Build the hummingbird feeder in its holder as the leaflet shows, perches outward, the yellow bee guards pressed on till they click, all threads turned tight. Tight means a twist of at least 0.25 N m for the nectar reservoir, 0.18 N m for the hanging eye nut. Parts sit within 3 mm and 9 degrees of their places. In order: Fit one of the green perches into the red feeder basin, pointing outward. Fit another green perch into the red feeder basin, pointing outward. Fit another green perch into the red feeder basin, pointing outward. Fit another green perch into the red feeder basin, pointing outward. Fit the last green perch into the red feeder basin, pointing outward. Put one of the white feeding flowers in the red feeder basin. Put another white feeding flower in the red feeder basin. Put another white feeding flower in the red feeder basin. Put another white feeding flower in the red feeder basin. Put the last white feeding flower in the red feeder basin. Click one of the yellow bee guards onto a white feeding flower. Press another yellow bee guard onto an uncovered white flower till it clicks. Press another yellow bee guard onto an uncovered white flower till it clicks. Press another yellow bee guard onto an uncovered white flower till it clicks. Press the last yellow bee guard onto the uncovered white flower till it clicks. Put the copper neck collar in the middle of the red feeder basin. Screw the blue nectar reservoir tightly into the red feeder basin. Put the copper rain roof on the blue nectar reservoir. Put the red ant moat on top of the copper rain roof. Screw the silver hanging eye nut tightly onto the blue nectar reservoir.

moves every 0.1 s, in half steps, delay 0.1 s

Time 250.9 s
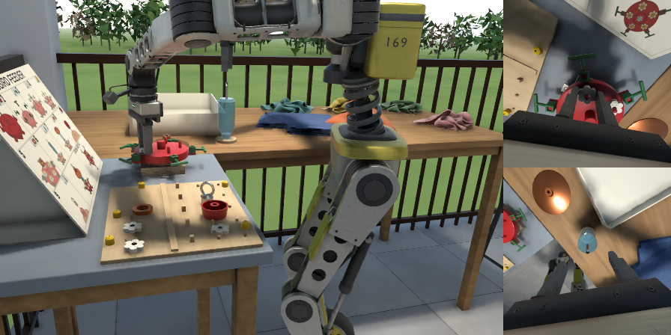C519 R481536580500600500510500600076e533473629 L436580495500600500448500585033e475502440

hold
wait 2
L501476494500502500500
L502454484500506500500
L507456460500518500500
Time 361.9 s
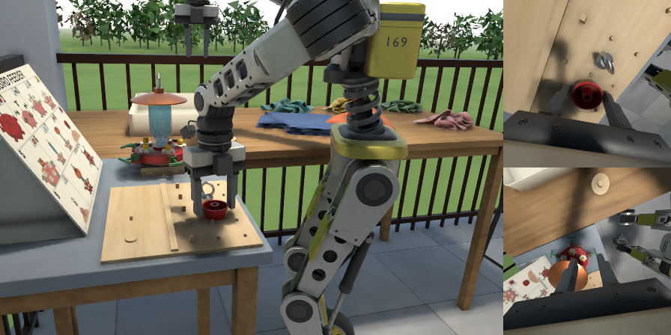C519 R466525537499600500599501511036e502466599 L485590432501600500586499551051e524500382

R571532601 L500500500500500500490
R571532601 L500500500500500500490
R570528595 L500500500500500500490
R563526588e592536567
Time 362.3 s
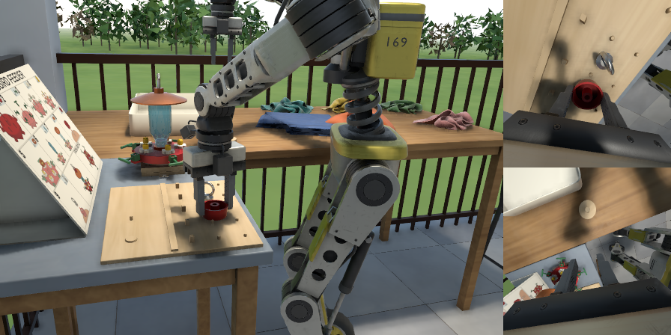C519 R481531558499600500599501511036e518472620 L485590431500600500586500551051e524500382

R549522568
R535516546
R516510525
hold
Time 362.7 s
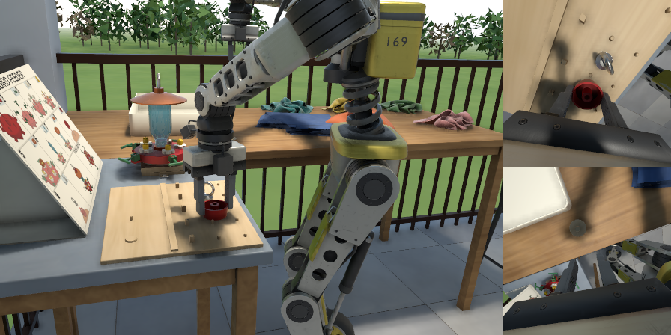C519 R492535573499600500599501511036e535479631 L485590432500600500586500551051e524500382

R501502502
hold
L500496500
L498476501
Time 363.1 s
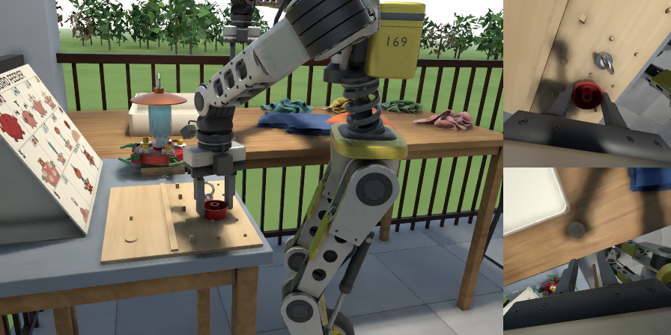C519 R492536574500600500599500511036e536480632 L485590432500600500586500551051e524500382

L496448505
L491420515
L481402534
Re500502500 L470404556e455478515
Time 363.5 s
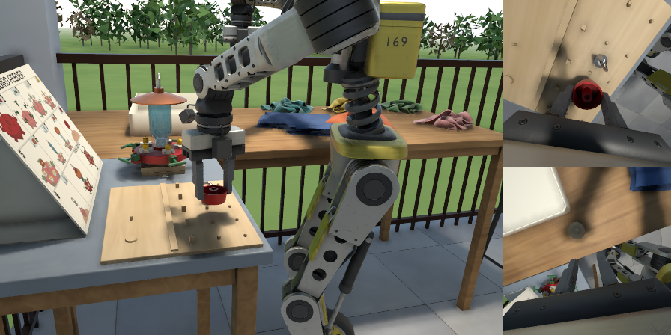C519 R492536574500600500599500511036e536480632 L484580433500600500586500551051e527498381

L458416575e421472533
L451426585
L448434592
L447436595
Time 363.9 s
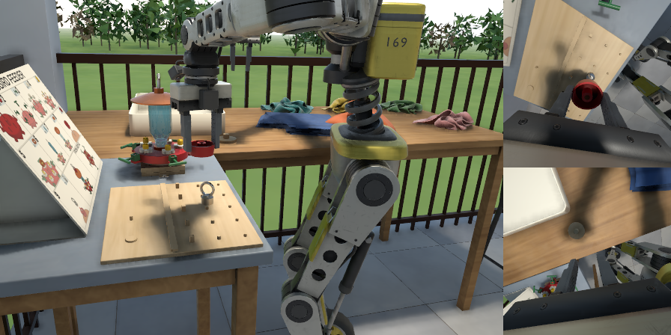C519 R492536574500600500599500511036e536480632 L476561448500600499586500551051e512493387

L447436595
L447436595
L447436595e432462586
L447436595e441460589
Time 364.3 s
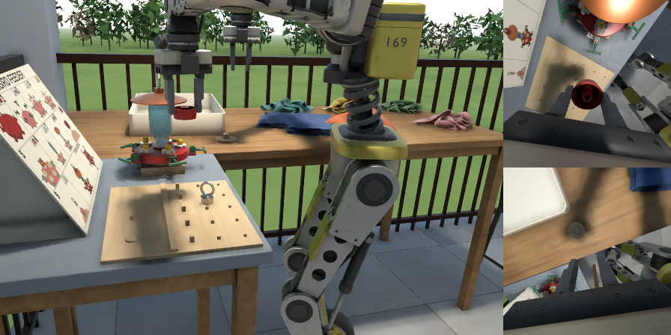C519 R492536574500600500599500511036e536480632 L464547468501600499586500551051e494487403

L448436592
L450440588
L455444580
L464456565
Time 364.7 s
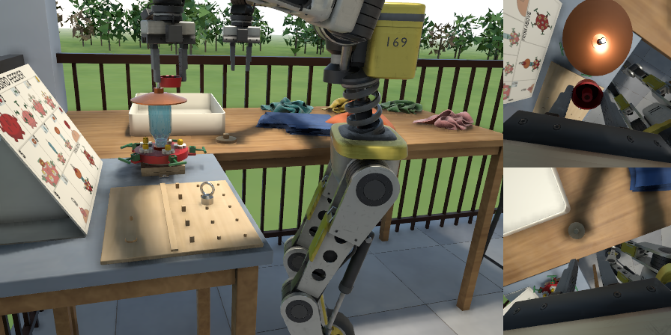C519 R492536574500600500599500511036e536480632 L453533488501600500586500551051e482479423

L475470545
L488486522
hold
L498500501
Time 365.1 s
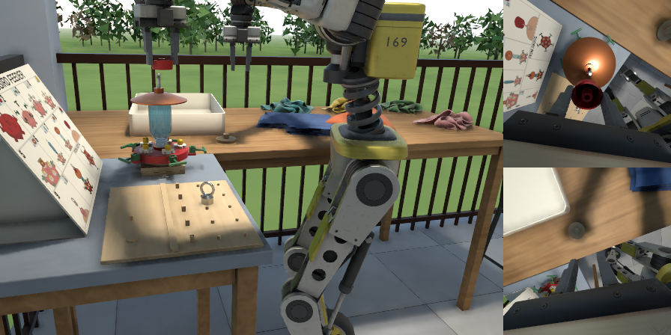C519 R492536574500600500599500511036e536480632 L447526499501600499586500551051e479476434

hold
L500500500
L498500501
L491500515
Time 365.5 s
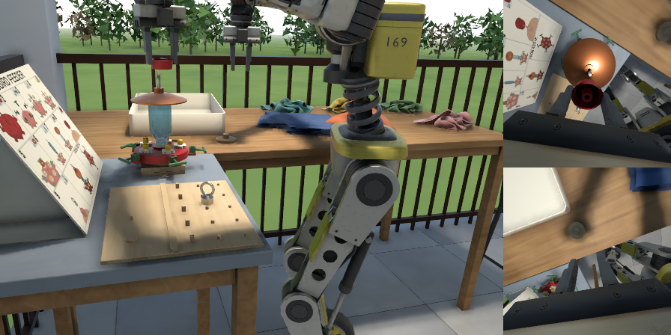C519 R492536574500600500599500511036e536480632 L447526499500600500586500551051e479476434

L482502531
L481510529
L485516522
L492512510
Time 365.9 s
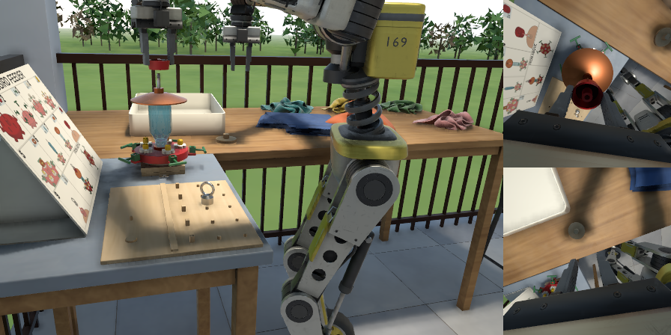C519 R492536575500600500599500511036e536480632 L444528504501600499586500551051e477477440

L498506504
L500510500
L500516500
L499514498
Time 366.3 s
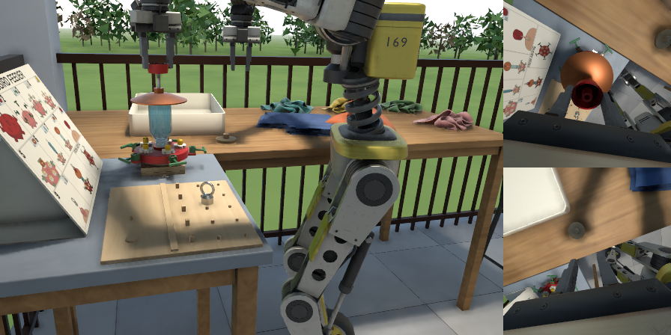C519 R492536574500600500599500511036e536480632 L443530505500600500586500551051e477478441

hold
L500500500
hold
L500500500
L500510500
L500518500
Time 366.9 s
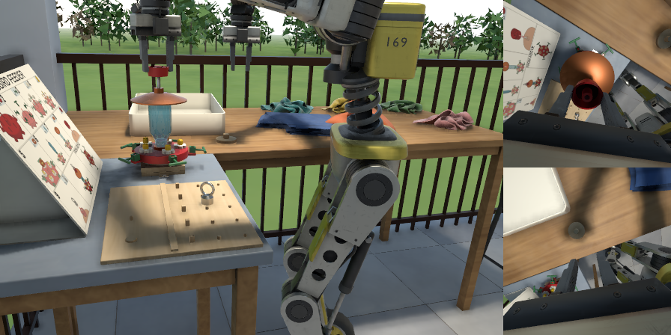C519 R492536574500600500599500511036e536480632 L443531505500600500586500551051e477479441

L501514502
hold
hold
L502500499
L502492499
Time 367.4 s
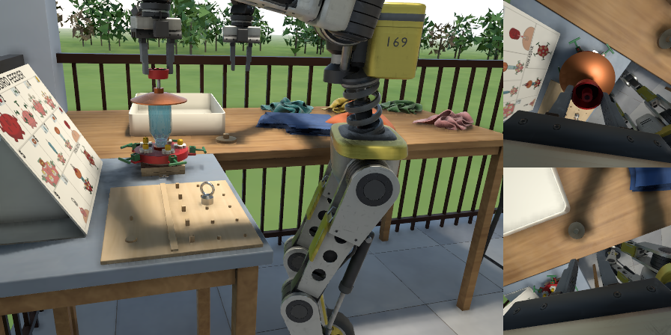C519 R492536574500600500599500511036e536480632 L443533505500600500586500551051e477479441

hold
R500498500
L500502500
L500508500
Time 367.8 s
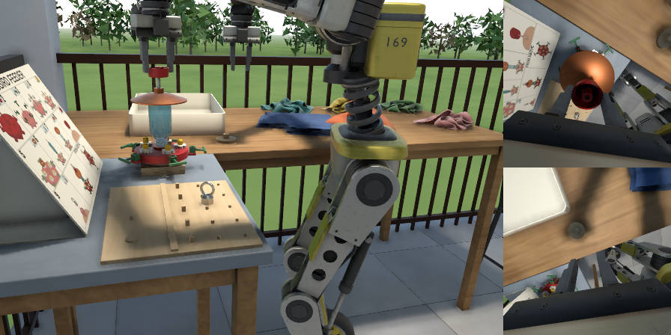C519 R492536574500600500599500511036e536480632 L443532505500600500586500551051e477479441

L500510500
L500510500
hold
hold
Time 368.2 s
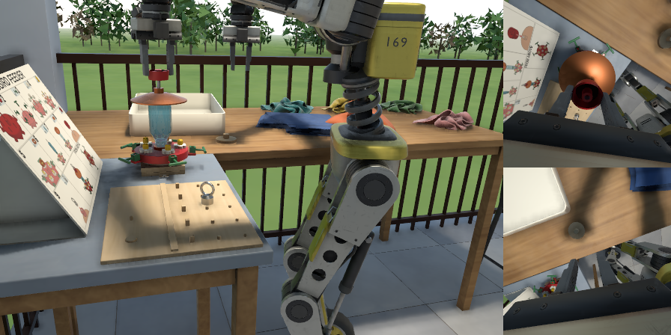C519 R492536574500600500599500511036e536480632 L443534505500600500586500551051e477480441

L500500500
hold
L500502500
L500510500
L500520500
L500524500
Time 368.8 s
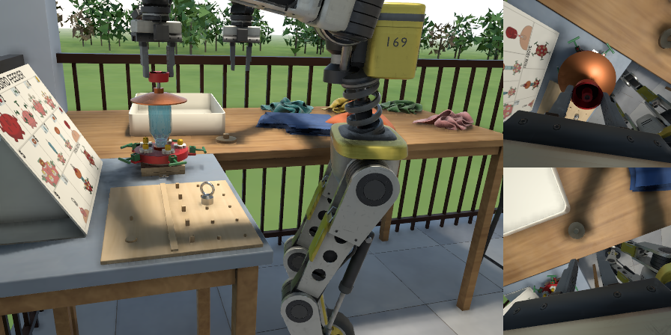C519 R492536574500600500599500511036e536480632 L443535505500600500586500551051e476480441

L500522500
hold
L500504500
hold
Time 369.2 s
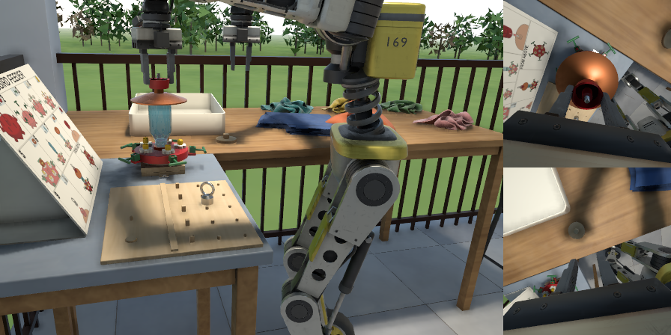C519 R492536574500600500599500511036e536480632 L443539505500600500586500551051e476482441

hold
L500502500500500500515
hold
hold
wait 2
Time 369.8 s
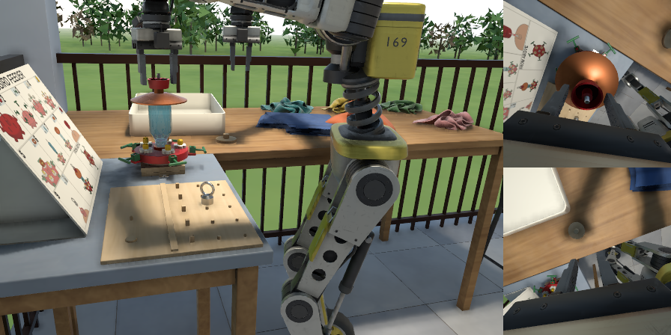C519 R492536574500600500599500511036e536480632 L443539505500600500586500551066e476482441

hold
L501478497
L505458489500498500500
L520464468500494500500
L534488446500490500464
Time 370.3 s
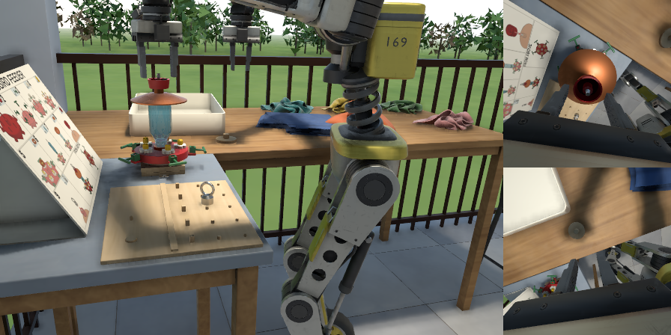C519 R492536574500600500599500511036e536480632 L444534503500600500585500552066e477480440

L543520431500486500500e523496422
L548544423500484500500e529508414
L552556418500484500500
L552560415499484498500
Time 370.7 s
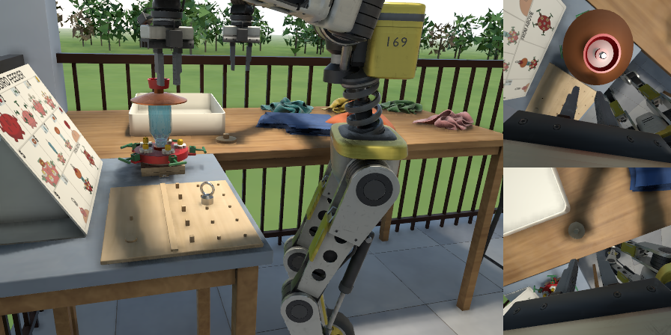C519 R492536574500600500599500511036e536480632 L454539488499600500579500561030e482480424

L554560414499484498500
L554562414499484498500
L554560414500484500500
L554560414500484500500
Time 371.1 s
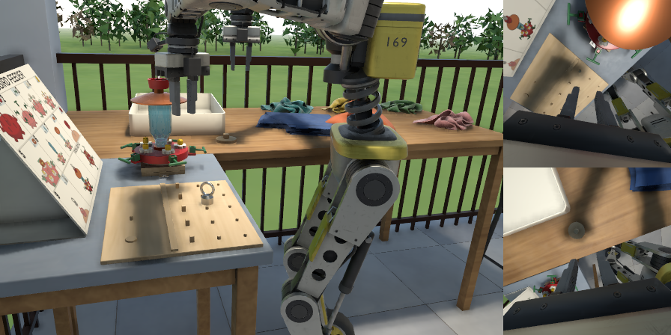C519 R492536574500600500599500511036e536480632 L466552469500600500571500570030e491486405

L553560417500484500500
L551560421499484498500
L543564434499486498500
L532566450500490500500
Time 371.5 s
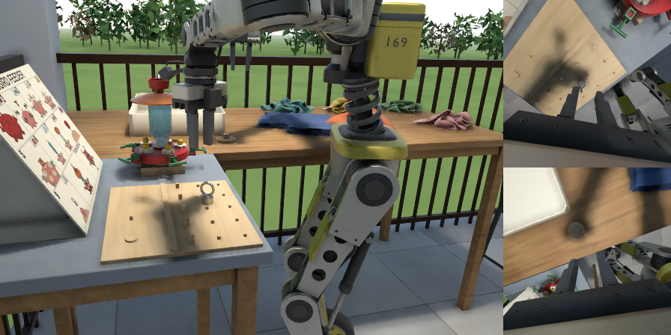C519 R492536574500600500599500511036e536480632 L477566452500600500562500578030e507493391

L517560472
L507546488500498500500
L501526497
hold
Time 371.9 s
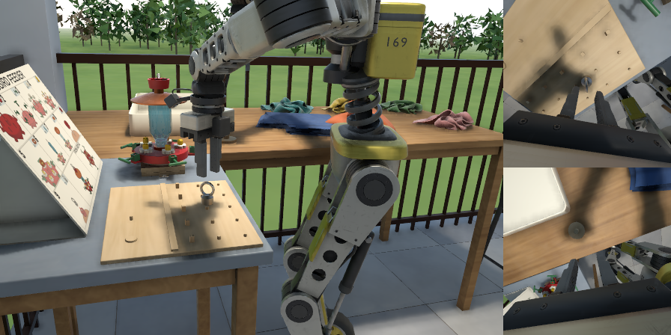C519 R492536574500600500599500511036e536480632 L481577446500600500560500580030e514498387

hold
hold
L497502499500486500500e493494504
L497504499500472500500
L497504499500464500500
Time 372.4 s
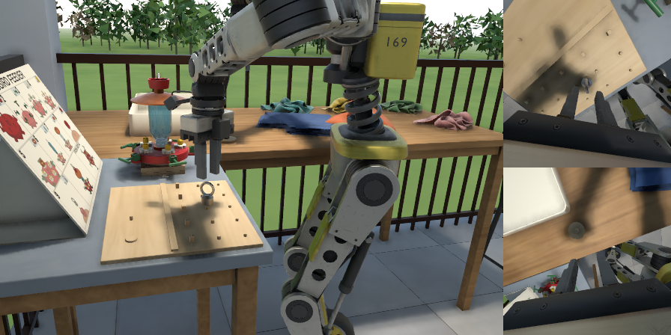C519 R492536574500600500599500511036e536480632 L480578446500600500556500583030e513498387

L500508500500464500500
L500522500500472500500
L500536500500482500500
L500538500500490500500
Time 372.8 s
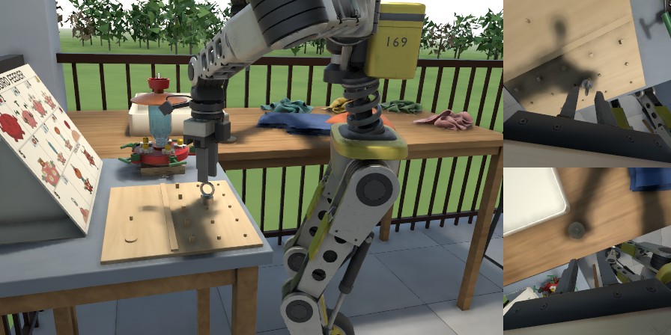C519 R492536574500600500599500511036e536480632 L480580446500600500534500594030e512498388

L500532500
L500520500
L500508500500500500470
hold
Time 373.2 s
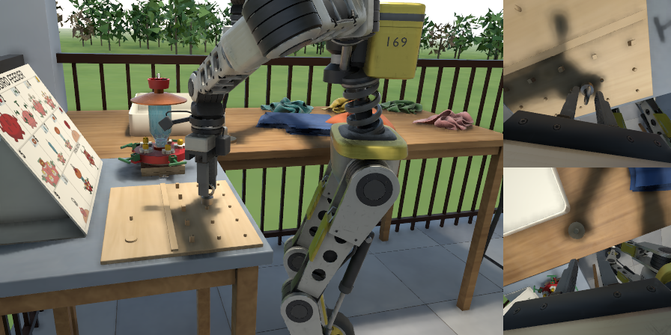C519 R492536574500600500599500511036e536480632 L480587446500600500530500595030e510501389

hold
hold
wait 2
L498476501
L496450505500496500500
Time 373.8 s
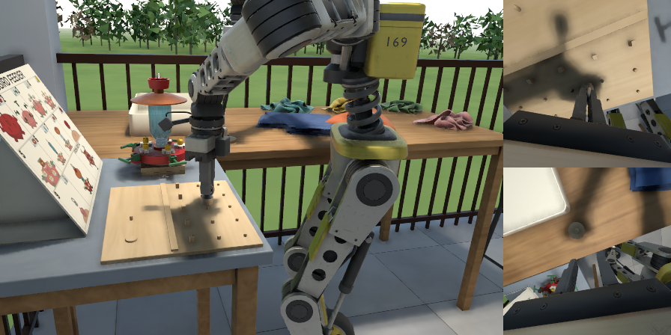C519 R492536574500600500599500511036e536480632 L480587446500600500530500595005e510501389

L488426522500482500500
L479414540500468500500e470472517
L467414560499454498500e448468534
L459418572499444498500e434470548
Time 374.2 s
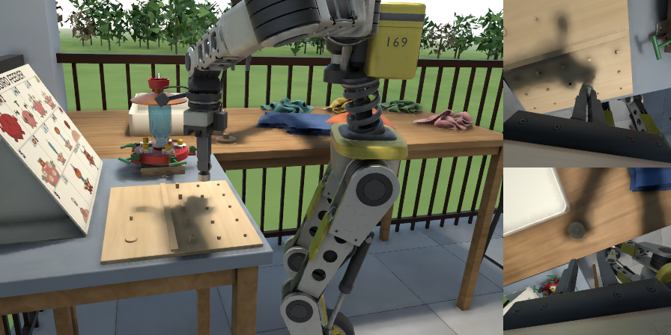C519 R492536574500600500599500511036e536480632 L477573451500600500518500598005e509497389

L455422577500440500500e434468556
L455422577500438500500
L456420579500438500500
L456420579500438500500
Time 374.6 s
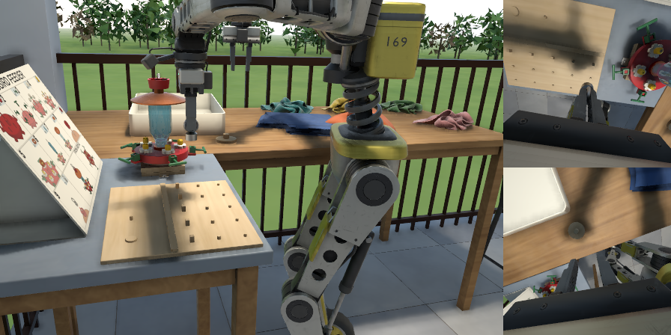C519 R492536574500600500599500511036e536480632 L468555467500600499474501597005e495490401

L455422577500438500500
L455420577501438502500
L455420577501438502500
L455422577500438500500
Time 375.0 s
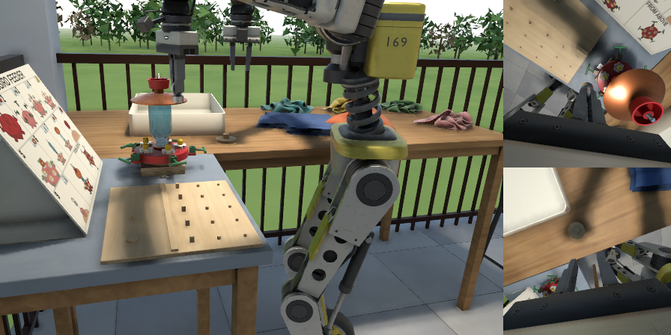C519 R492536574500600500599500511036e536480632 L458538484500600499433501575005e485481417

L457424576500438500500e481452587
L458428575501440502500
L461450569501446502500
L466480561500452500500
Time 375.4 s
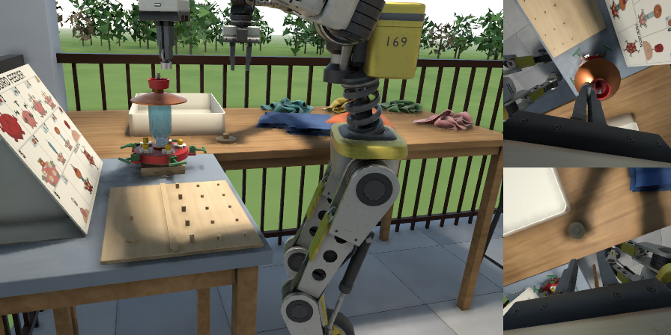C519 R492536574500600500599500511036e536480632 L449521501500600500407501537005e480472436

L476514537500470500500
L491534515501488502500
L497528502501496502500
hold
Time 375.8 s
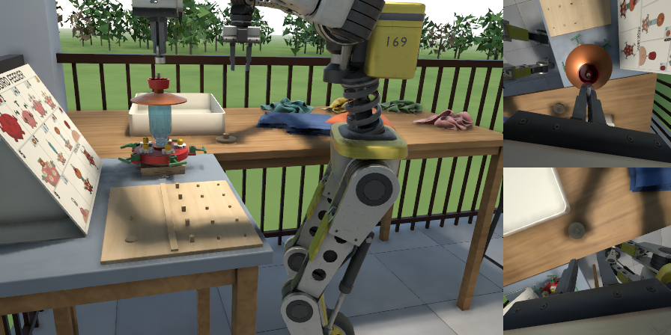C519 R492536575500600500599500511036e536480632 L444522509500600500401501514005e478472446

hold
hold
L501500487
L499502477
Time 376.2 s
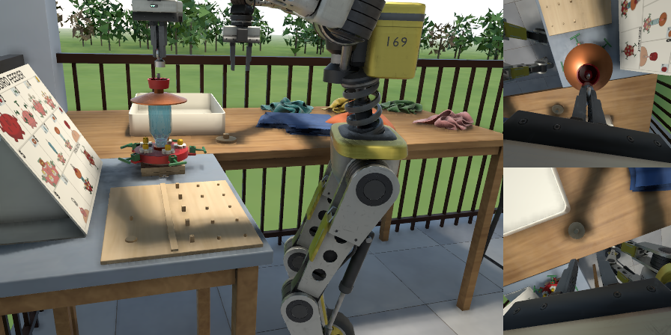C519 R492536574500600500599500511036e536480632 L444523509500600500401500513005e478472446

L499508477
L499514484
L500510493
L499504498
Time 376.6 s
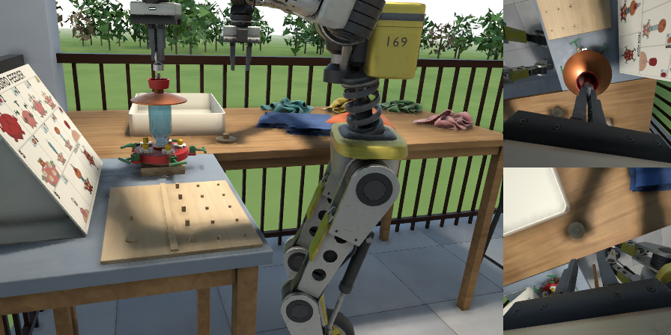C519 R492536574500600500599500511036e536480632 L443525505500600500401500513005e478473442

L500508500
L500514500
L500516500
L500514500
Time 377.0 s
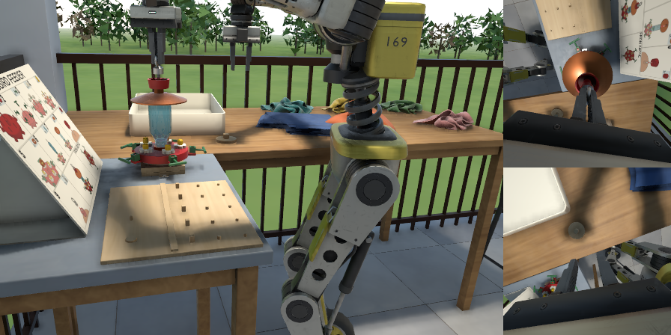C519 R492536574500600500599500511036e536480632 L443527505500600500401500513005e478474442

L500508500
hold
hold
L500502500500544500500
L500504500500588500500
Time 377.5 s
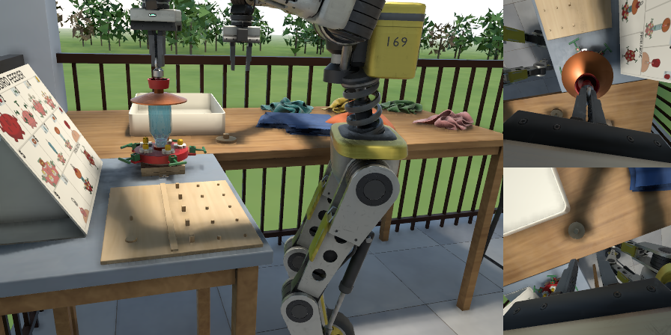C519 R492536574500600500599500511036e536480632 L443528505500600500401500513005e478475442

L500502500500604500500
L500502500500606500500
L500502500500606500500
L500502500500606500500
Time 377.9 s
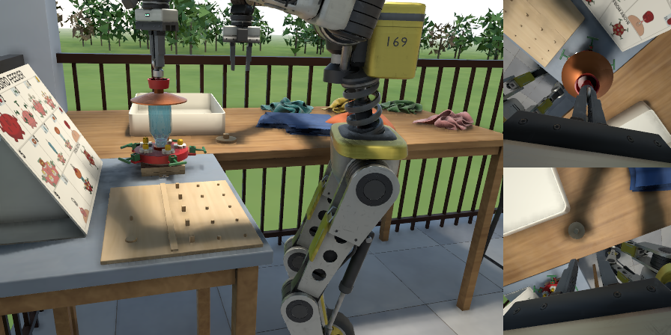C519 R492536574500600500599500511036e536480632 L443528505500600500433500575005e477477441

L500502500500606500500
L500502500500604500500
L500502500500604500500
L500502500500606500500
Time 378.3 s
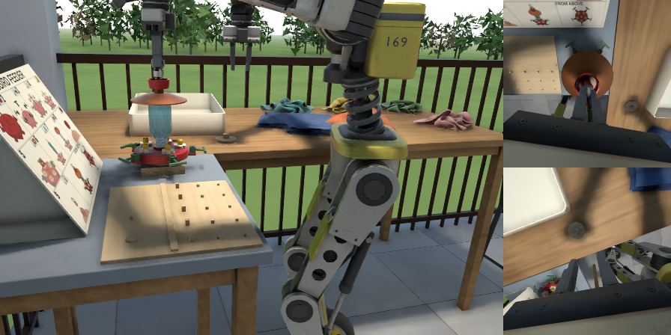C519 R492536574500600500599500511036e536480632 L443528505500600500506500600005e477479441

L500502500500606500500
L498502501500606500500
L500502500500606500500
L500502500500604500500
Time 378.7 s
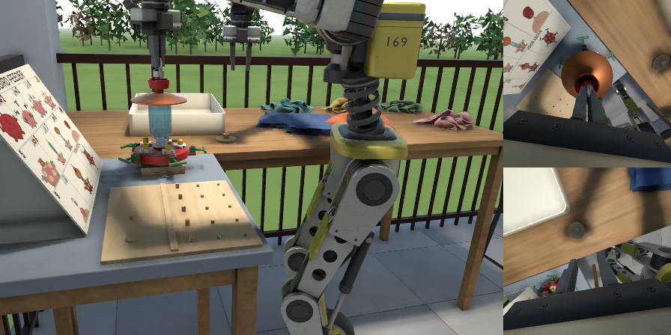C519 R492536574500600500599500511036e536480632 L443528505500600500575500566005e476481441

L500502500500604500500e500502500
L500502500500606500500
L500502500500606500500
L500502500500606500500
